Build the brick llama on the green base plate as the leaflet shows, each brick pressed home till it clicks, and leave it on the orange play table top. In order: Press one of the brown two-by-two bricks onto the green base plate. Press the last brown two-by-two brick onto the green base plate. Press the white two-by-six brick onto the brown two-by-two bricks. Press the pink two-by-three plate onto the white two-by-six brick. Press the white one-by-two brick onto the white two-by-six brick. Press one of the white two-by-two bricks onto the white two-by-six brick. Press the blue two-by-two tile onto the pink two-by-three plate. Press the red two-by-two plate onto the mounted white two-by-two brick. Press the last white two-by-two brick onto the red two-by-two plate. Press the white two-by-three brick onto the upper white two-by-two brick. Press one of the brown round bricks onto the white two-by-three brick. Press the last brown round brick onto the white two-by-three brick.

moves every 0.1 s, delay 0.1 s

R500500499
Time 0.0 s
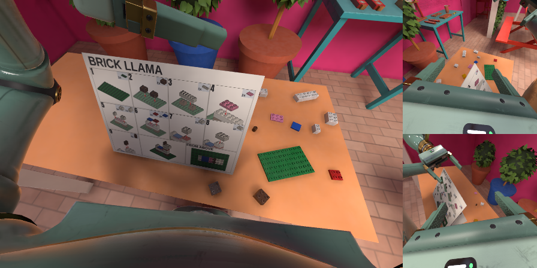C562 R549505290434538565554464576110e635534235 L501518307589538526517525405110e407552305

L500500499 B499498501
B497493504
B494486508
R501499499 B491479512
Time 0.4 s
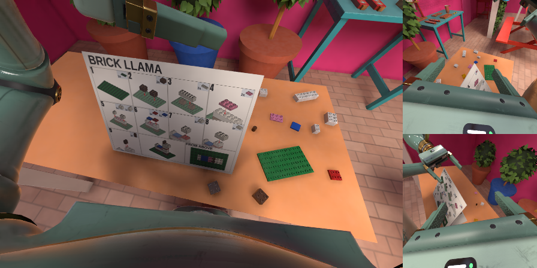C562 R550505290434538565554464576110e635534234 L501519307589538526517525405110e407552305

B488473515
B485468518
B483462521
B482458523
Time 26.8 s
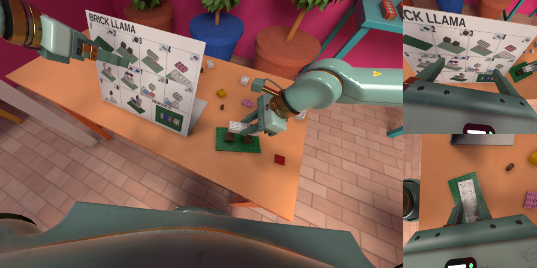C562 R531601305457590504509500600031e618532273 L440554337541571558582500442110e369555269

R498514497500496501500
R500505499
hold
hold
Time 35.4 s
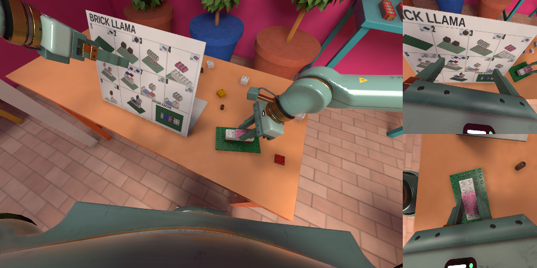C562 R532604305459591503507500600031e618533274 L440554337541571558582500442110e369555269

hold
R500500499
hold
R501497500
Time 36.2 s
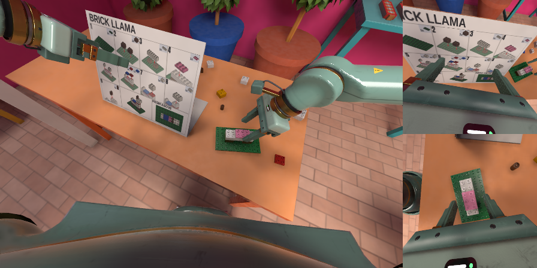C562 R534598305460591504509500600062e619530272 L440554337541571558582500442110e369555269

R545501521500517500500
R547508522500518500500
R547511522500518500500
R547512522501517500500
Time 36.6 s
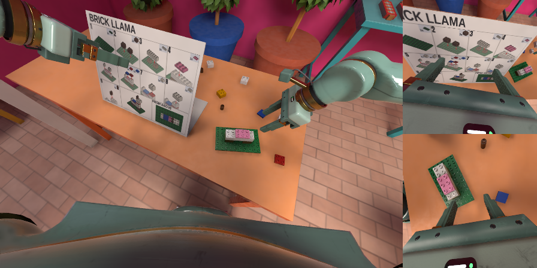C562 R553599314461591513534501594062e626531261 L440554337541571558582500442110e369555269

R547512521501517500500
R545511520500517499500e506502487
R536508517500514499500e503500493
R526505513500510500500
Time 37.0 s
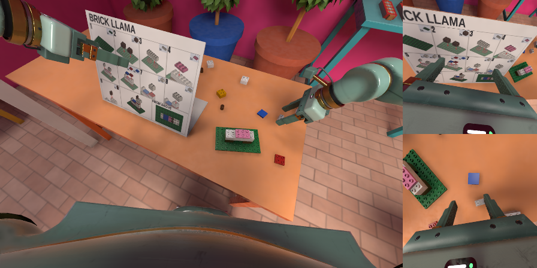C562 R572604323466591523556500583062e630533253 L439553337541571558582500442110e369555269

R515503506500506500500
hold
hold
hold
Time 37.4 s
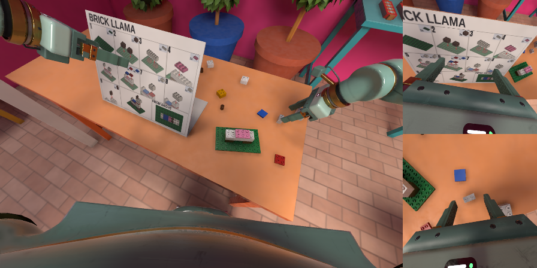C562 R578605326468591525562500579062e630534252 L440553337541571558582500442110e369555269

hold
hold
R499499500
hold
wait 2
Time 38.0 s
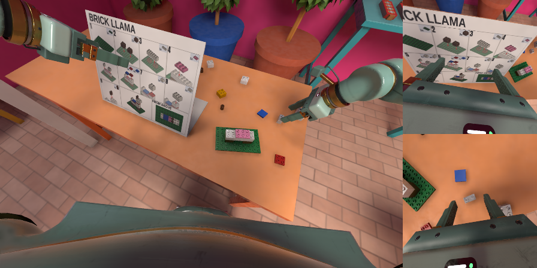C562 R577605326468591525562500579062e630534252 L440554337541571558582500442110e369555269

R499505499501493500500
R497511499501486500500
R496518500500486500500
R495521502500491500500
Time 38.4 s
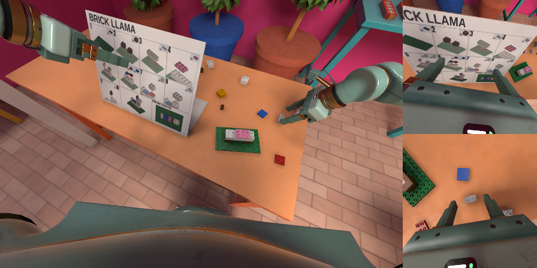C562 R576608326465591521551500586062e630535253 L440554337541571558582500442110e369555269

R496515501500496500500
R499506500
hold
R500500500
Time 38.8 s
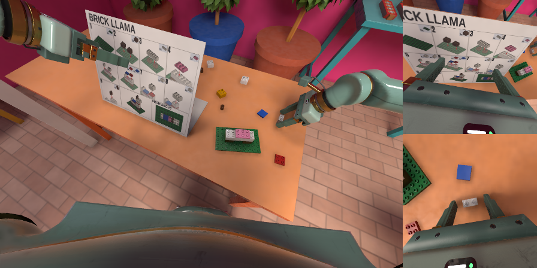C562 R575614326464591519546500589062e628537257 L440554337541571558582500442110e369555269

R500500500500500500460
R500500500500500500460
R500499499500500500460
R500499499500500500469
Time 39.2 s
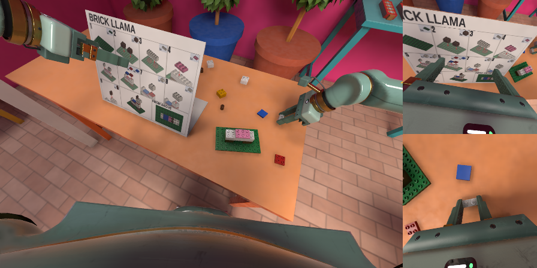C562 R575614326464591519546500589031e628537257 L440554337541571558582500442110e369555269

hold
hold
R499488499
R496476497500498500500
R485469490500495499500
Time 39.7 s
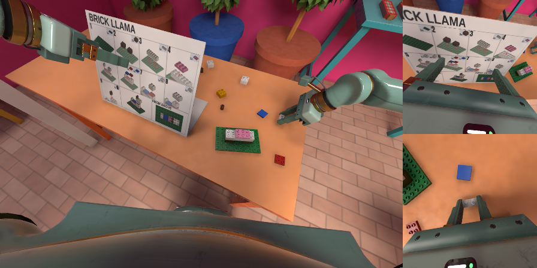C562 R575612326464591519546500589031e629537256 L440554337541571558582500442110e369555269

R474470482500491500500
R465476477500488500500e498488503
R460484474500486500500
R458487472500486500500
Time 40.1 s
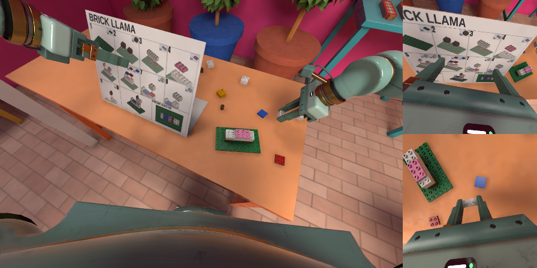C562 R565600320462591515536500593031e629532255 L440554337541571558582500442110e369555269

R457488472499486500500
R458490473499486500500
R461494474500486501500
R474505482500491501500
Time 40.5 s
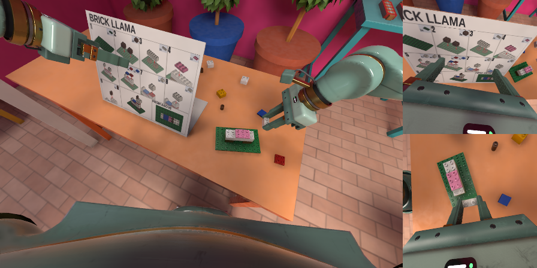C562 R547595308461592506516500599031e626529262 L440554337541571558582500442110e369555269

R488514491500496501500
R496512497
R499505499
hold
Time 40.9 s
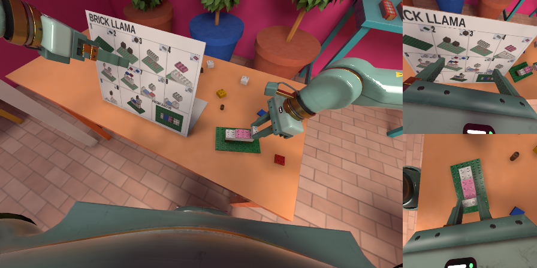C562 R540599303459591503507500600031e623531266 L440554337541571558582500442110e369555269

hold
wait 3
R501499500
hold
hold
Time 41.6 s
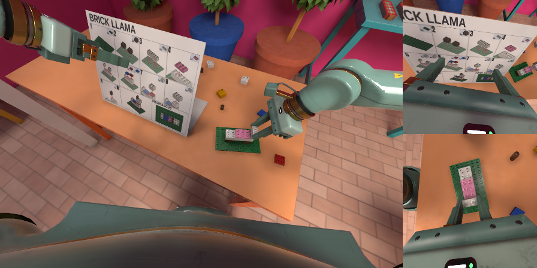C562 R540599303459591503507500600031e623531266 L440554337541571558582500442110e369555269

hold
R500503500499499500500
R500507500
R499508500e499500503
R499508499
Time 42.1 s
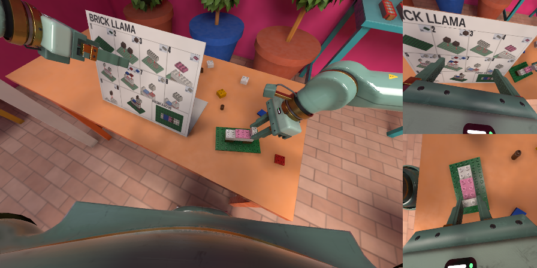C562 R540601303459591502506501600031e623532266 L440554337541571558582500442110e369555269

R499507499
R500508499
R500507499
hold
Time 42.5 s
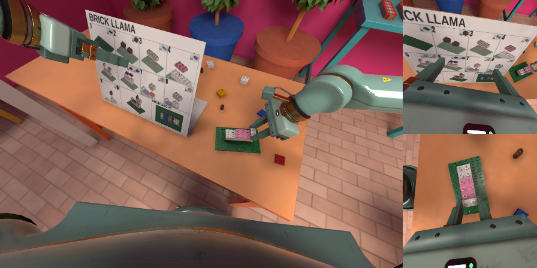C562 R540602304459591502506500600031e623532267 L440553337541571558582500442110e369555269

hold
hold
R500508499
R500509500
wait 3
R500505500
R500501500500500499515
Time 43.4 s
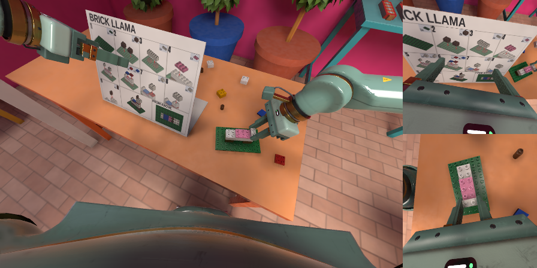C562 R540602304459591502506500600031e623532267 L440553337541571558582500442110e369555269

R500500500
hold
R500499499500500500500
R500497499
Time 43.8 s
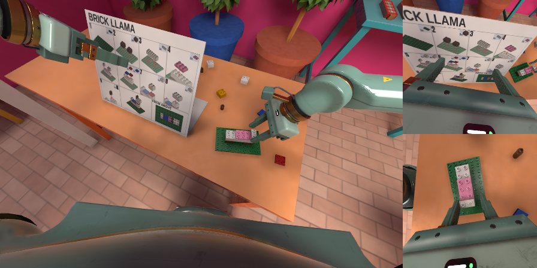C562 R540602303459591502506500600046e623532267 L440553337541571558582500442110e369555269

R500486500
R500474503500502500516
R501469515500511500500
R502473529500521500500
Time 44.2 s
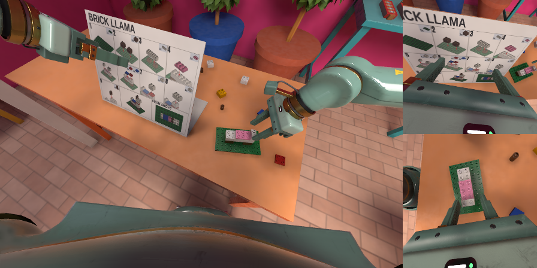C562 R540595305459591503509500600062e623528266 L440553337541571558582500442110e369555269

R503487539500527501500
R504501543501530501500e491498512
R505508544501532500500
R505509544501532500500
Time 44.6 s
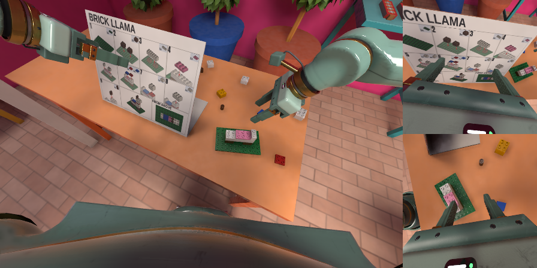C562 R542591319463591517543500590062e621527269 L440554337541571558582500442110e369555269

R505510544501532501500
R505509543501532501500
R506509544501532500500
R506510543501532500500
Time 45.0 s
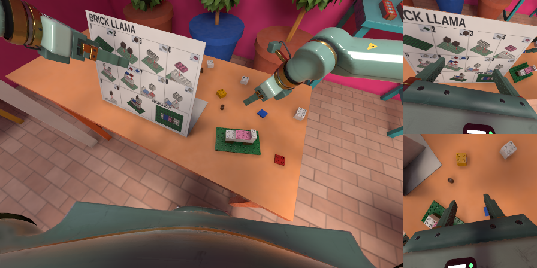C562 R544595338474591533579500561062e614529277 L440554337541571558582500442110e369555269

R506510543501532500500
R506510542501532500500
R506509542501532500500e467504524
R506510541501532500500
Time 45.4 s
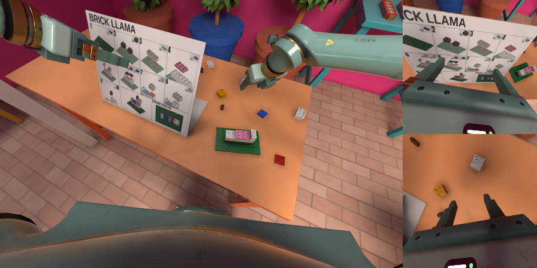C562 R546599357492591541598500518062e603532287 L440554337541571558582500442110e369555269

R507509541501532499500
R507509538501530499500
R505508531501525500500
R503506523501519500500
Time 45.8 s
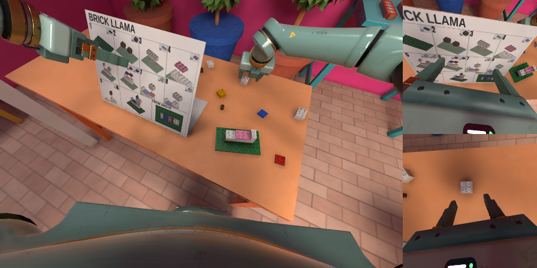C562 R549603374512590541596500472062e586535296 L440553337541571558582500442110e369555269

R502503512501510499500
hold
hold
R500501500500500500500
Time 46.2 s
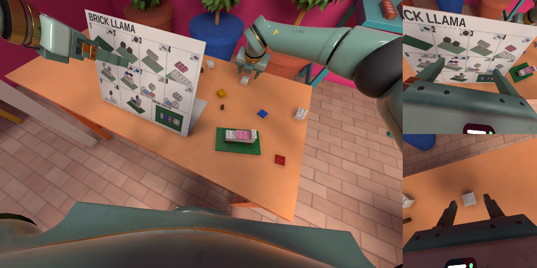C562 R550604381519590539590500456062e577537299 L440553337541571558582500442110e369555269

hold
hold
R499507500500498500500
R499515502500497500500
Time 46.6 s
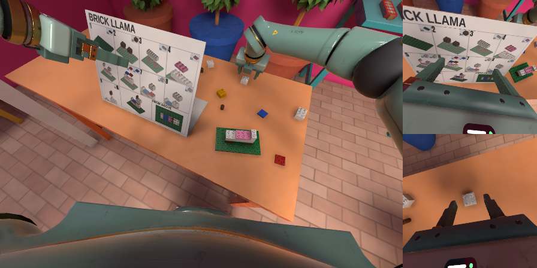C562 R550605381519590539590500456062e577538299 L440553337541571558582500442110e369555269

R499519504500497500500
R501517504
R501511502
R500504501
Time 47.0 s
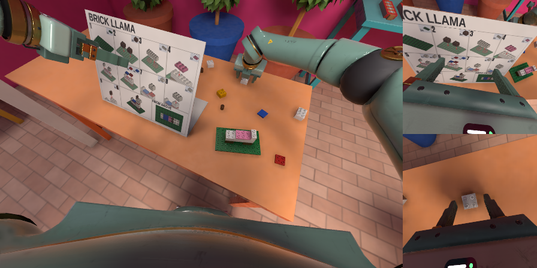C562 R550613382518590540591500459062e574543300 L440553337541571558582500442110e369555269

R500500500
hold
hold
R500499500500500500460
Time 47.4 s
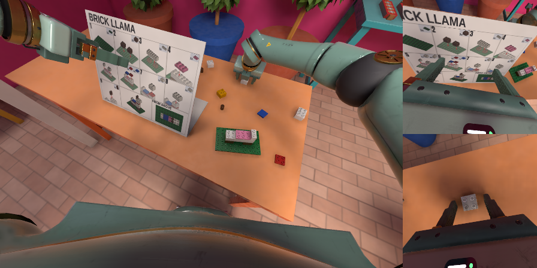C562 R550613382518590540591500459062e574544300 L440553337541571558582500442110e369555269

R500499500500500500460
R500499499500500500460
R500499499500500500490
R500499500500500500490
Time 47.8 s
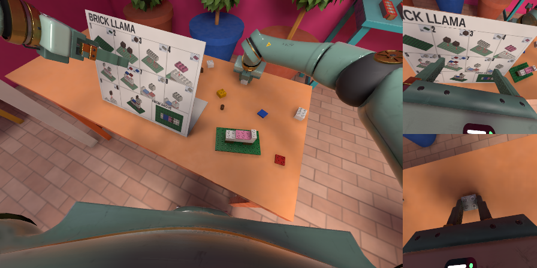C562 R550613382518590540591500459031e574544300 L440553337541571558582500442110e369555269

R500500500500500500490
hold
hold
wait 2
R499486498500499500500
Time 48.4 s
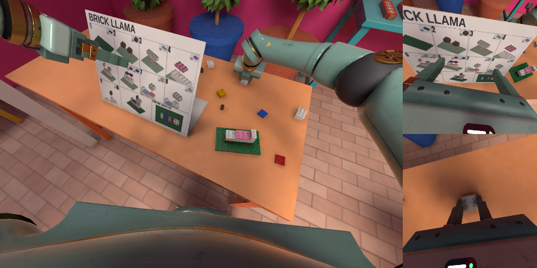C562 R550613383518590540591500459031e574544300 L440553337541571558582500442110e369555269

R498473494500496500500
R493469481501486500500
R488475468501476500500
R485484460500471500500
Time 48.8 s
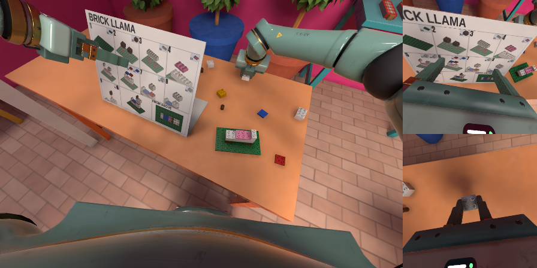C562 R547602375510589544597500478031e586535297 L440553337541571558582500442110e369555269

R484490457499469500500
R483493456499468500500
R483494456500468500500
R483494455500468500500
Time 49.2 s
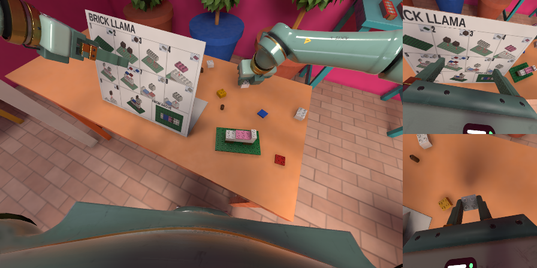C562 R541599359493590544598499517031e597532291 L440553337541571558582500442110e369555269

R483494455499468500500e521493484
R483494454499467500500
R484494454500467500500
R484494453500467500500
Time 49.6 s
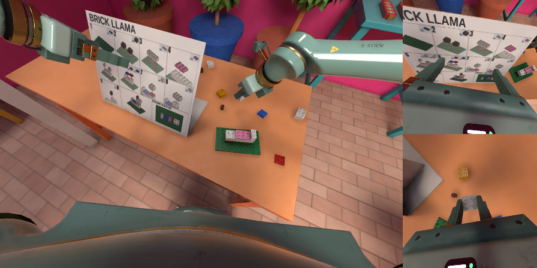C562 R534597340474590535580499560031e607530284 L440554337541571558582500442110e369555269

R484494454499468500500
R484495453499468500500
R485495453500468500500e507495493
R485495453500468500500e504494496
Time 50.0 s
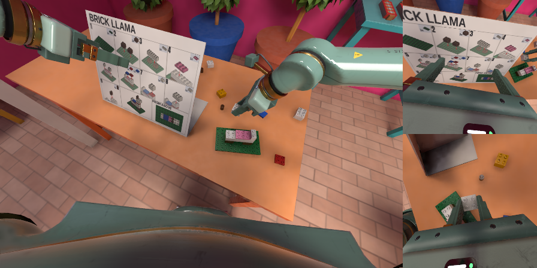C562 R527595321461590520544499590031e612529279 L440554337541571558582500442110e369555269

R486498455499470500500e501497499
R490509469499479500500
R495518483499488500500
R498514493
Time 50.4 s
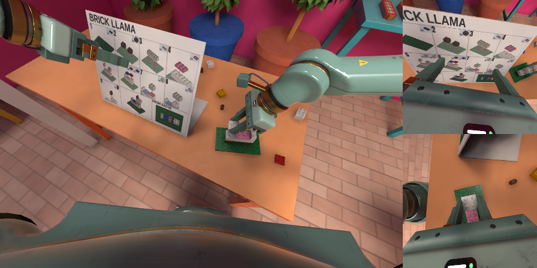C562 R522596305457590504509500600031e613528279 L440554337541571558582500442110e369555269

R500505498
hold
hold
hold
R499503500500501500500
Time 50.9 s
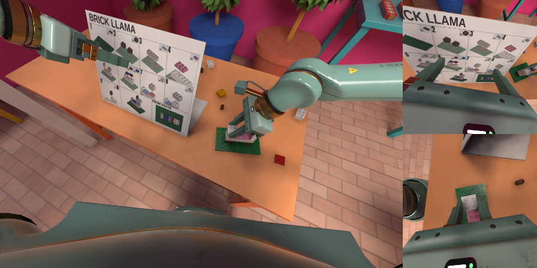C562 R522599304457590503507500600031e612530279 L440554337541571558582500442110e369555269

R499506499500502499500
R500507499500502499500
R501507499
R501509499
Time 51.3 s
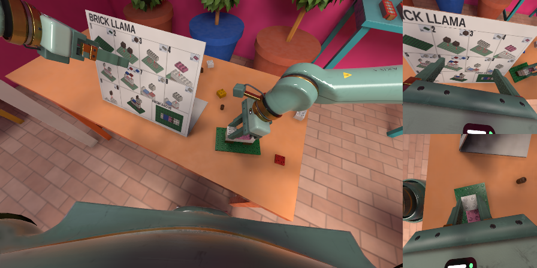C562 R522601304458590504509500600031e612531280 L440554337541571558582500442110e369555269

R501511499
R501510499
R501509499
hold
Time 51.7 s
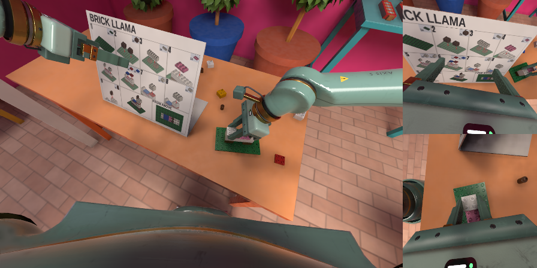C562 R522603305457590504509500600031e612532280 L440554337541571558582500442110e369555269

hold
R500510499
R500511499
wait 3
R500505499
R500501499499500499515
R500500499
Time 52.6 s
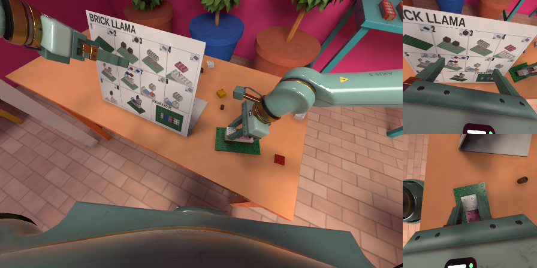C562 R522603304457590504509500600036e612532280 L440554337541571558582500442110e369555269

hold
hold
R500497500
R501486500
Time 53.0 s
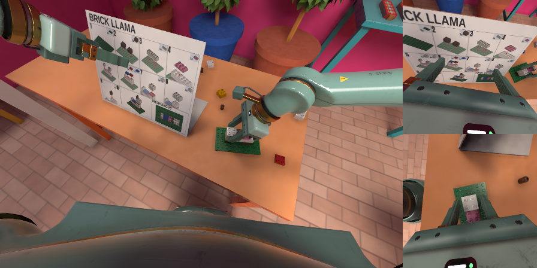C562 R522603304457590504509500600046e612532280 L440553337541571558582500442110e369555269

R504474502500502500516
R516471511500509500500
R530477521500515500500e516487480
R539492528500520500500
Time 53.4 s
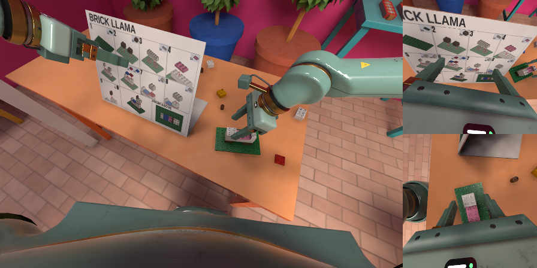C562 R525594306458590506515500599062e614528277 L440554337541571558582500442110e369555269

R543507531499523499500
R545515532499523499500
R545515532500523499500
R546515531500523499500
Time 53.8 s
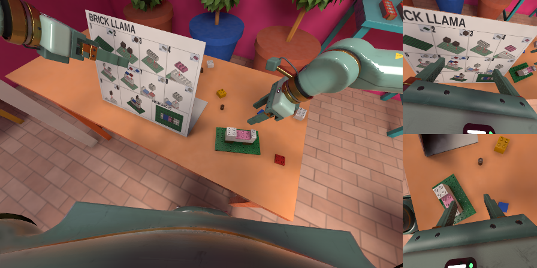C562 R543595319462591518545501589062e621528268 L440553337541571558582500442110e369555269

R543515529500522499500
R532518522500516499500
R518519513500509499500
R508513505500504499500
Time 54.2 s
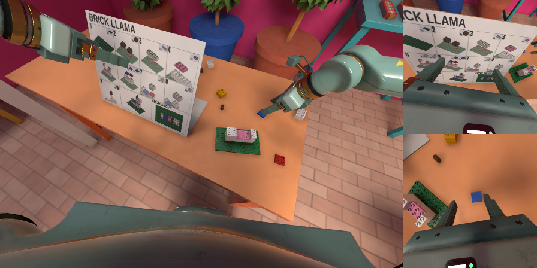C562 R560602331470591528569501572062e624532264 L439553337541571558582500442110e369555269

R502504501
hold
hold
hold
R498509502501501500500e496500506
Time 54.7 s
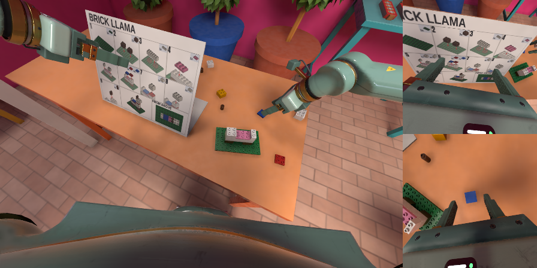C562 R562605332472591529572500569062e624534265 L440553337541571558582500442110e369555269

R496517504e494504509
R495520505500502500500
R496519504
R497513502
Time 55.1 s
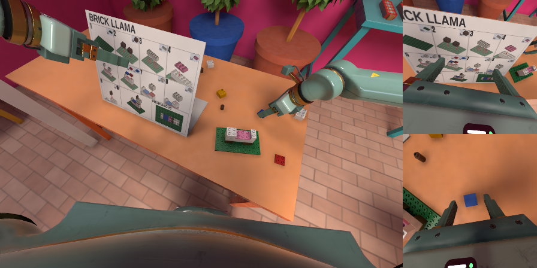C562 R560612334472591530573500568062e621536269 L440554337541571558582500442110e369555269

R499505501
hold
hold
R500499500500500500460
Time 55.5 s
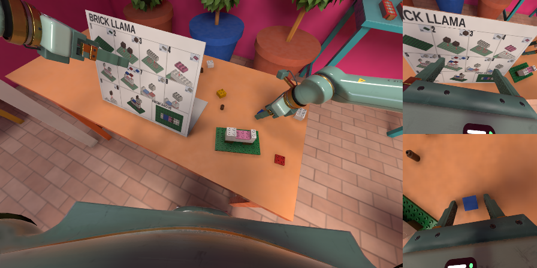C562 R560615335472591530573500568062e621537269 L440554337541571558582500442110e369555269

R500499500500500500460
R500499500500500500460
R500500499500500500469
hold
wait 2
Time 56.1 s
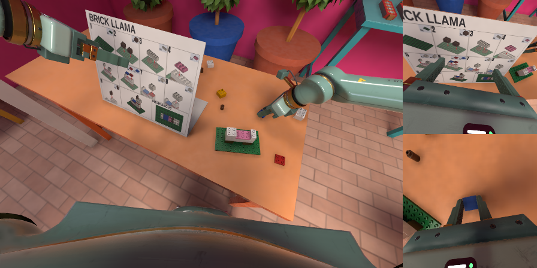C562 R560615335472591530573500568031e621537269 L440554337541571558582500442110e369555269

hold
R499487498
R497473496500498500500
R488465486500491500500
R479466475500483500500
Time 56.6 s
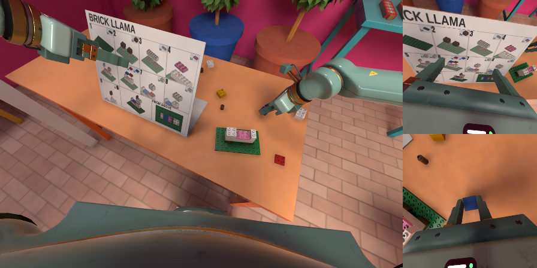C562 R558606332471591528570500572031e622533267 L440554337541571558582500442110e369555269

R472470467500478500500
R468475462500475500500
R467478459500474500500e498488501
R467480459499473500500e494487506
